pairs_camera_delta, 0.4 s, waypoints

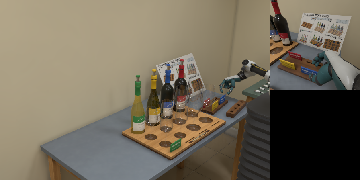R 620 11 2276, -37 93 -4, -79 -29 55, 32, tips 15 23 124, 24 70 125, 6 70 125, -10 40 66, -22 39 59. Base. Camera 989, 0 -92 -39

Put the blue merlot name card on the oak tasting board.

position x=+0 y=+32 z=+15 grip=-1 thumb thumb_x=+0 thumb_y=+0 thumb_z=+0 index index_x=-1 index_y=-1 index_z=+0 ring ring_x=+0 ring_y=+0 ring_z=+0 little little_x=+0 little_y=+0 little_z=+0 | base forward=+0 left=+0 turn_left=+0.0
